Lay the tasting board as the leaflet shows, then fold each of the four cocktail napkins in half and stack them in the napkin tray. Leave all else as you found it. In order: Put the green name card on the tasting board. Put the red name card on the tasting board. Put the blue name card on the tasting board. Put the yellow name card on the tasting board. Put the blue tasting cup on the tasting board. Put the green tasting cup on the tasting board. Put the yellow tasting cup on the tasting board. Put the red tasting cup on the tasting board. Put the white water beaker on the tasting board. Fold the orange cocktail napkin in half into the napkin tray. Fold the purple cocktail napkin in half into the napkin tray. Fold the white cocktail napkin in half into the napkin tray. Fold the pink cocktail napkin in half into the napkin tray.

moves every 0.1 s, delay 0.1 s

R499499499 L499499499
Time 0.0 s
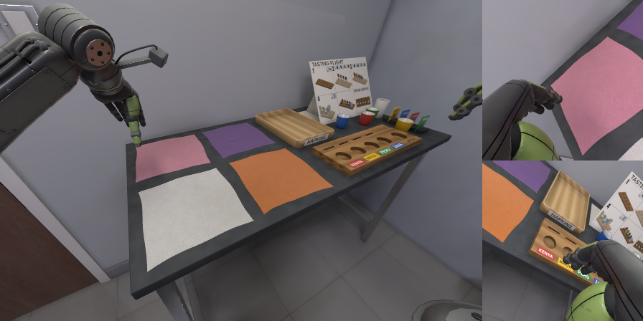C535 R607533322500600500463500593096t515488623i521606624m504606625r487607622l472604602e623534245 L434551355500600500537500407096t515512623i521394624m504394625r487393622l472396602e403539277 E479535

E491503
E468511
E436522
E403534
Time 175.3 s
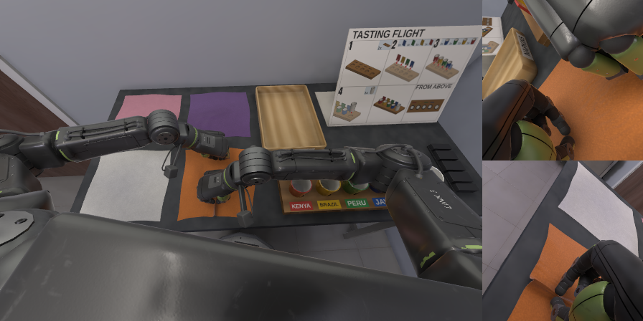C560 R479632290500600500400500501000t516539620i517554621m506544570r490541563l479539557e579586293 L479632328500597526400500502000t517459619i518446620m506456571r490460563l479460557e386576292 E510560

Rt499478504r500500502 Lt499523505i498479505
Rt500488501i499514501m500500502r500500501 L501500499t500515502i499486502m500500501r500500501l500500501
Rt500492500 Lt501510501i499489501m500500501
Lt501507500i499490500
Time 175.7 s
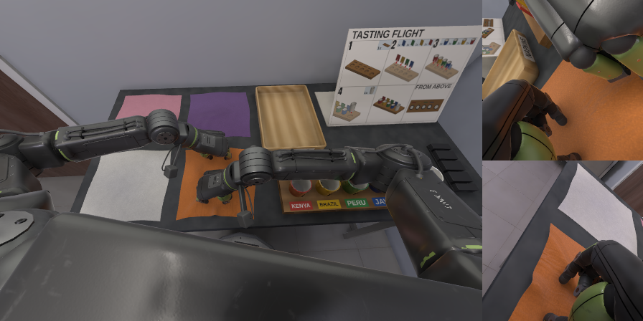C560 R479631290500600500400500501026t515518624i516575625m506544574r490540566l479539559e579586293 L480631329501597526400500502028t515483625i515426626m506456574r490460565l479461559e386576292 E510560

Ri499507501
Ri498507501 Lt501504500i500501500
Lt500502500i500505500
Rt500503500 Li501506500
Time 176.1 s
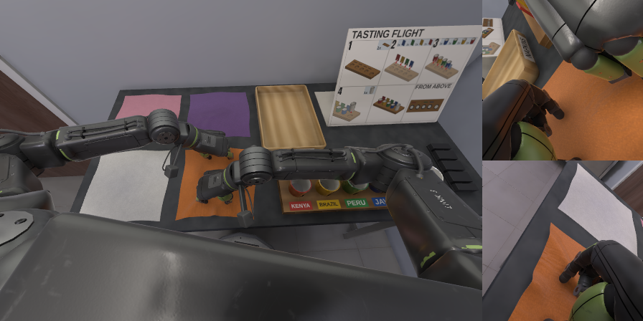C560 R479631290499600500400499501032t515513624i515577626m506544574r490540566l479539559e579586293 L480631329500597526400500502033t515486624i515419626m506456574r490460566l479461559e386576292 E510560

Rt500504500 Lt501501500i501506500
Rt500504500i499505500 Lt501500500
Rt500503500 Lt501499500i500505499
Ri499504500
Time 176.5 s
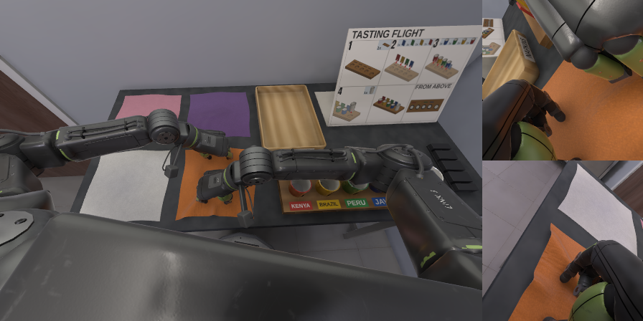C560 R479631290499600500400499501029t515516624i515577626m506544574r490540566l479539559e579586293 L480631329501597526400500502032t515486624i515422626m506456574r490460566l479461559e386576292 E510560

Lt501498500
L499502499t501498500i500499500
R500502500t500502500 Lt501498500
Ri500503500 Lt501498500
Rt500503500 Lt501498500
Li500498501
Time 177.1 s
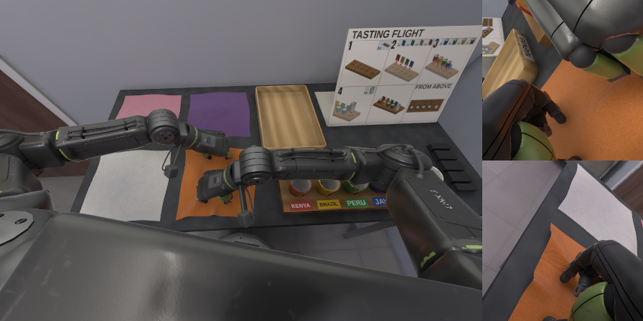C560 R479631290500600500400500501029t515516624i515577625m506544574r490540566l479539559e579586293 L479631329500597526400500502028t515484624i515425625m506456574r490460566l479461559e386576292 E510560

Rt500504500 Lt502497501
Ri500502500
hold
Lt502497500i500498500
hold
Rt499505499 Lt502497499
Ri499501500 Li500498500
hold
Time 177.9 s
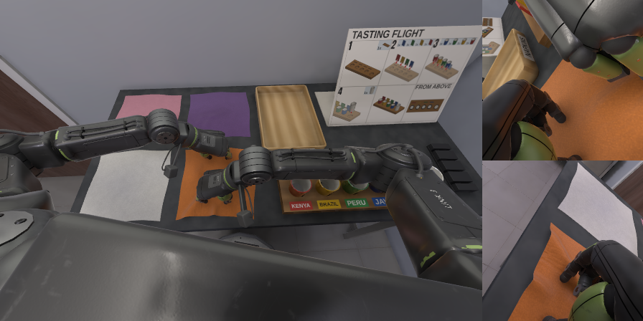C560 R479631290500600500400500501026t515519624i515577625m506544574r490540566l479539559e579586293 L479631329500597526400500502028t515483624i515425625m506456574r490460566l479461559e386576292 E510560

Rt500503500
Ri500501501
hold
Rt500501501
Rt500499500
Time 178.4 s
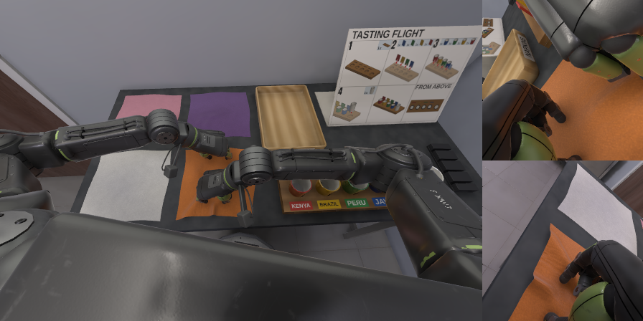C560 R479631290499600500400499501024t515521624i515575626m506544574r490540566l479539559e579586293 L479631329501597526400500502028t515483624i515424625m506456574r490460566l479461559e386576292 E510560

Rt501497500 Lt502496500
hold
hold
Rt500498500
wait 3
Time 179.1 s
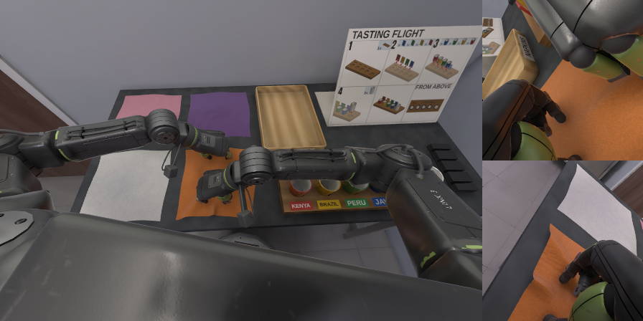C560 R479631290499600500400499501027t515518624i515576626m506544574r490540566l479539559e580586293 L479631329500597526400500502027t515482624i515424625m506456574r490460566l479461559e386576292 E510560

Ri500502500
hold
Rt500498501 L501501499
R501501499
Ri499502500
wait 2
L502501499
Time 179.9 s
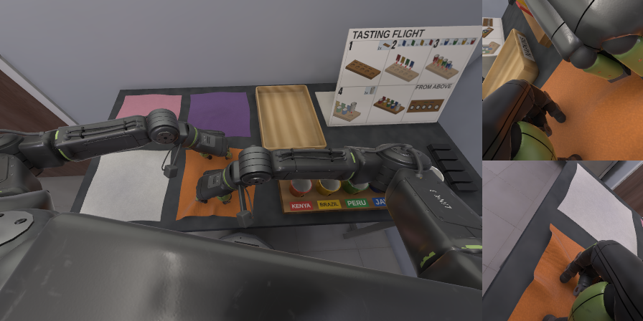C560 R479631290500600500400500501027t515518625i515577625m506544574r490540566l479539559e579586293 L480631328500597526400500502026t515481624i515425626m506456574r490460566l479461559e386575292 E510560

Rt499498500 Li499498501
hold
Ri500500499 Li499498500
hold
R502501500 Lt502498500
Rt500497499i501499500 Li500501500
Ri500499501
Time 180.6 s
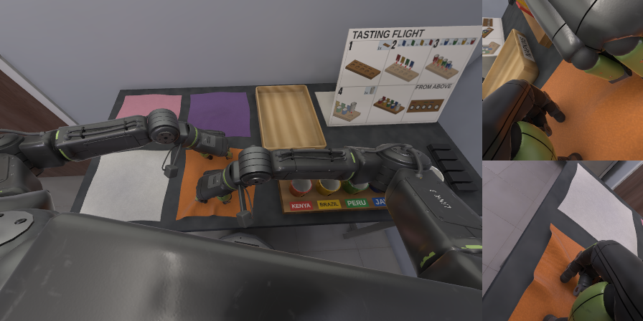C560 R479631290500600500400500501027t515518625i515577625m506544574r490540566l479539559e579586293 L480631329500597526400500502027t516481624i514422626m506456574r490460566l479461559e386576292 E510560

Ri500499501 Lt501499500
Li501501500
Rt500501500
Rt500502501 Lt501499500i501501500
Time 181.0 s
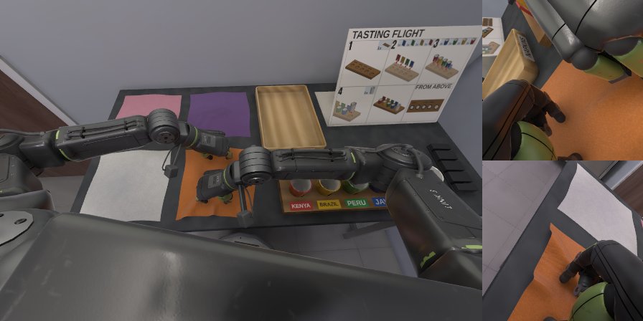C560 R479631290499600500400499501029t515516624i515576625m506544574r490540566l479539559e579586293 L480631329500597526400500502027t516481624i515424626m506456574r490460566l479461559e386576292 E510560

hold
Li500502500
Lt500499500
Rt500501500 Lt500499500i500502499
Lt499500500
Rt500502500i500499500
Li500499500
Lt500501500
Li500499501
hold
Rt501502499
L500501500
Li500499500
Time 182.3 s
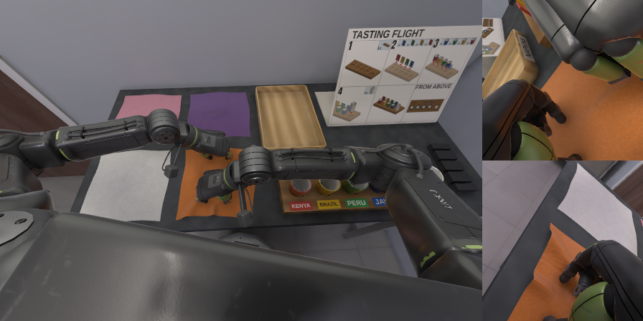C560 R479631290499600500400499501026t516519624i515576626m506544574r490540566l479539559e579586293 L480631328501597526400500502026t515482624i515425626m506456574r490460566l479461559e386576292 E510560

Ri500499499
Rt500499500
L500500500i499498500
Rt499498501 Lt500502501
R501500499
Ri500499501 Li501500500
Ri500500501 Li501501500
Rt499497501 Li500501500
Ri500501500
Rt499497500
Rt499496500 Lt499503500
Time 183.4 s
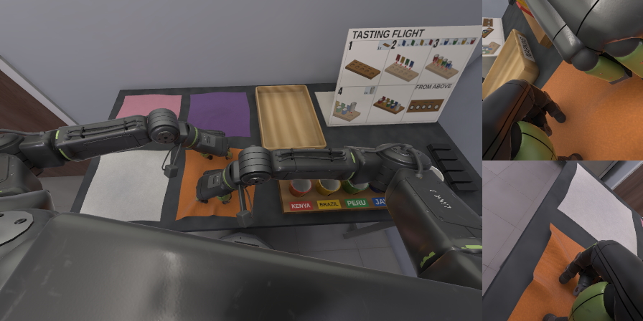C560 R479631290500600500400500501026t515519625i515576625m506544574r490540566l479539559e579586293 L480631329500597526400500502026t515481625i515424625m506456574r490460566l479461559e386576292 E510560

hold
Lt499504499
hold
Rt499496500
Lt500501500
Lt500498500
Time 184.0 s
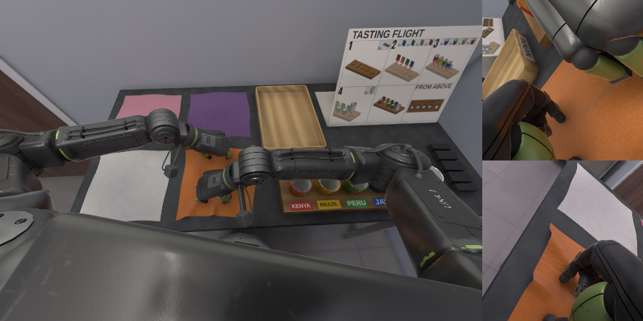C560 R479631290500600500400500501027t515518625i515576625m506544574r490540566l479539559e579586293 L480631329501597526400500502030t515485624i515424625m506456574r490460566l479461559e386576292 E510560

hold
Rt499497500
Ri499500500 Lt500498501
R502500499 Lt501498501
Lt501497501
Lt501498500
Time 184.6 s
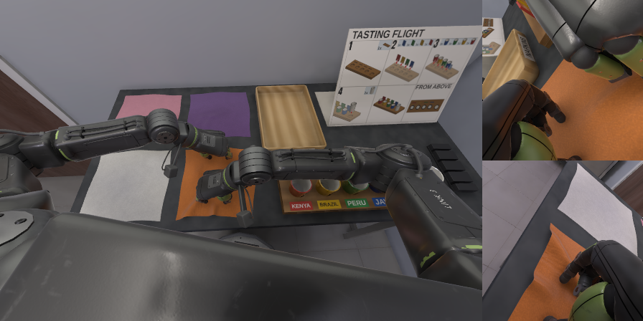C560 R479631290500600500400500501029t514516624i515576625m506544574r490540566l479539559e579586293 L479631329500597526400500502028t515483625i515424625m506456574r490460566l479461559e386575292 E510560

Rt500499500
hold
Rt501500500
hold
Ri500499500
R501499500t500501500 Lt501498499
L502499499
Rt500501500
L501499499
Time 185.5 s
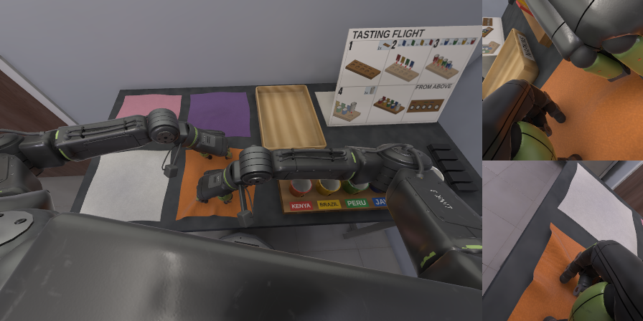C560 R479631290500600500400500501028t515517624i515576625m506544574r490540566l479539559e579586293 L480631328500597526400500502025t516481624i515425625m506456574r490460566l479461559e386576292 E510560

Rt500501500 Lt499501501
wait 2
Lt499502500
Lt500502500
Lt500503500
hold
Ri501499500 L501499498
L501498498
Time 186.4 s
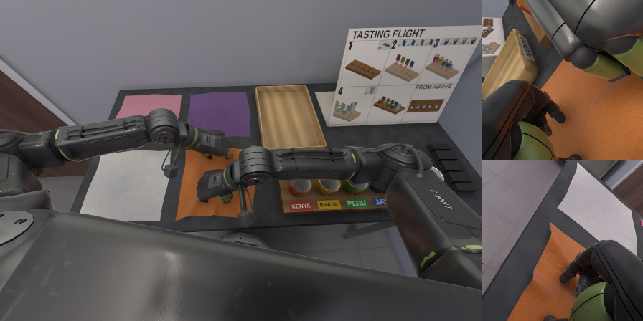C560 R479631290500600500400500501028t515517624i515576625m506544574r490540566l479539559e579586293 L479631328501597526400500502028t515483625i515424625m506456574r490460566l479461559e386575292 E510560

Lt501500500
Lt500499500
hold
hold
Ri499500500
hold
hold
Ri500501500
hold
hold
R500498499 L501498499
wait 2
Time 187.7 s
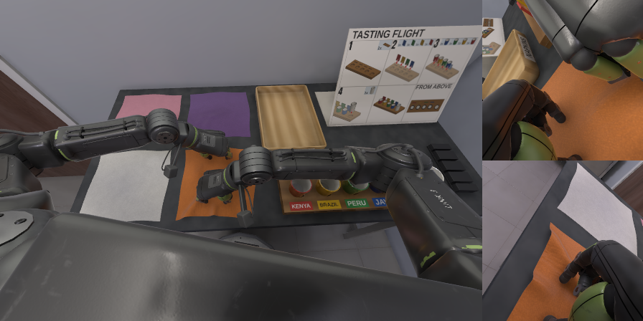C560 R479631290500600500400500501028t515517624i515576625m506544574r490540566l479539559e579585293 L480631328501597526400500502027t515482625i515424625m506456574r490460566l479461559e386575292 E510560

hold
hold
hold
R501498499 L501498499
hold
R501499499
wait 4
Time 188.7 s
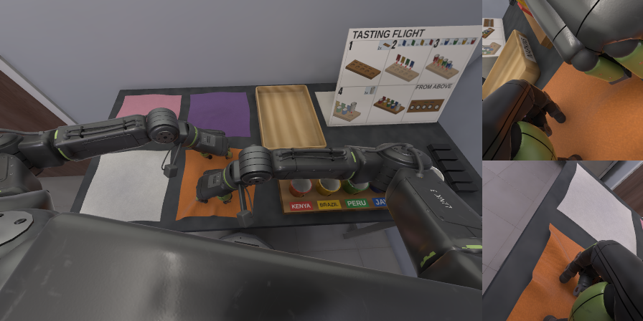C560 R479631290500600500400500501028t515517624i515576625m506544574r490540566l479539559e579585293 L480630328501597526400500502027t515482625i515424625m506456574r490460566l479461559e386575292 E510560

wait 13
Rt500496500i500504500 Lt500504500i500495500
hold
hold
Li500499500
Lt500501500
hold
hold
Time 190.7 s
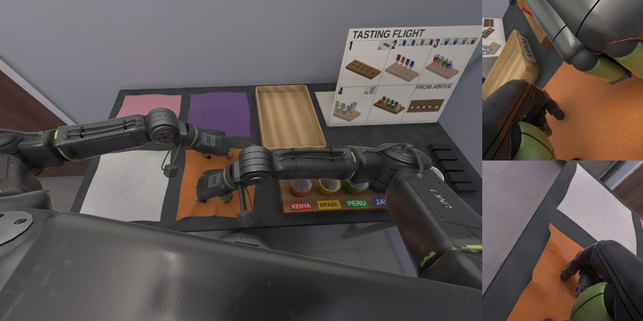C560 R479631290500600500400500501033t515514624i515580625m506544574r490540566l479539559e579585293 L480630328501597526400500502034t515486625i515420625m506456574r490460566l479461559e386575292 E510560

hold
R501500499 L500500499
R501501499 L500501499
L500501499
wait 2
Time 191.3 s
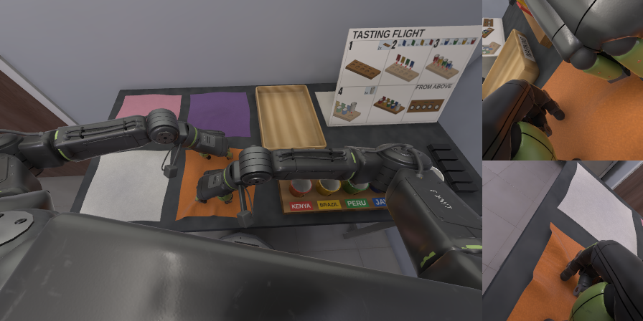C560 R479631290500600500400500501033t515514624i515580625m506544574r490540566l479539559e579586293 L479631328501597526400500502034t515486625i515420625m506456574r490460566l479461559e386575292 E510560

Rt500502500i500499500 Lt500499500i500501500
Rt500507500i500495500m500500499r500500499 Lt501493499i501507499m500500499r500500499l500500499
Rt500503500i500496500m500500499r500500501 Lt500496500i500504500m499500500r500500501l501500500
Rt501512499i501488499r500500499l500500499 Lt501488499i501511499m500500499r500500499l500500499
Rt502523495i502477495m500500497r500500497l500500498 Lt500499500i500501500m500500501r500500501l500500501
Rt503532491i504470491l501500497 Lt500492499i501509499m500500499r500500499l500500499
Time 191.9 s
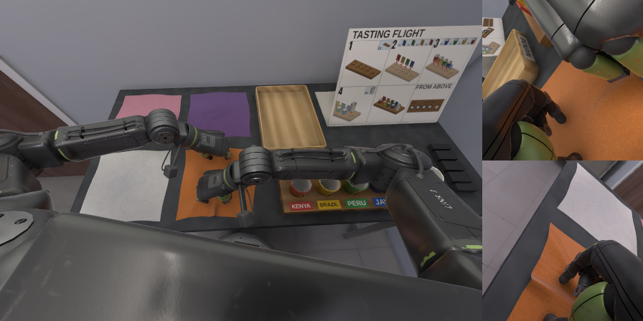C560 R479631290500600500400500501013t516527623i516566624m506544573r490540565l479539558e579586293 L479631328501597526400500502020t516477624i516429625m506456574r490460565l479461559e386575292 E510560

Rt499494501i499506501m500500502r500500502l500500501 Lt499502500i499499500m500500501r500500501l500500501
R500499499m500500502r500500502 Lt500496500i500505500m500500499r500500499l500500499
Rm500500502r500500502l500500502 Lt500503501i499497501m500500501r500500501l500500501
Ri499506501m500500501r500500501
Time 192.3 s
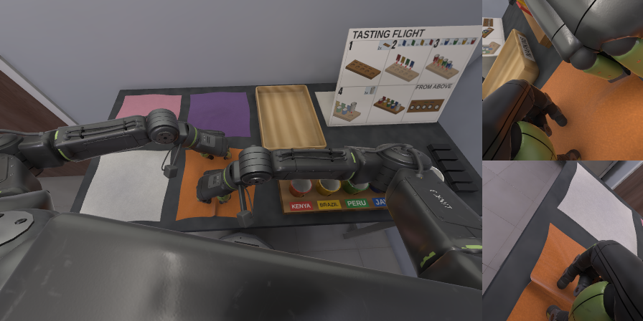C560 R479631290500600500400500501019t515524624i515571625m506544574r490540565l478539559e579586293 L479631328501597526400500502018t515476624i515430625m506457573r490460565l478461559e386575292 E510560

hold
Rt501501500i500499500 Lt500499500i500501500
R501500499500500501500i500498500 L501500499500500499500
R501500499500500502500t500503500i499497500 L500500499500500498500t500497500i500503500
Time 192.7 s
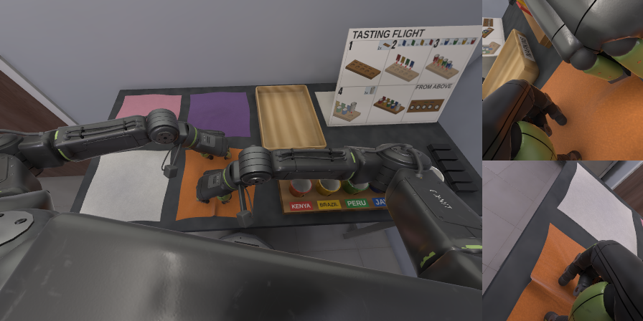C560 R479631290499600500400499501020t515522624i515571625m506543574r490540566l479539559e579586293 L480631328501597526400501502020t515478625i515429626m506457574r490460566l478461560e386575292 E510560

R501500499500500502500t501512498i501490498m500500499r500500499 L500500499501500498500t500493499i500506499m500500499r500500499l500500499
Rt502526493i503477493m500500497r500500497l500501498 Lt501485497i501514497m500500497r500500497l501500497
Rt500502500i500501500m500500501r500500501l500500501 Lt500499500i500501500m500500501r499500500l501500500
Rt499492502m500500501r500500501l500500501 Li499496501m500500501r500500501
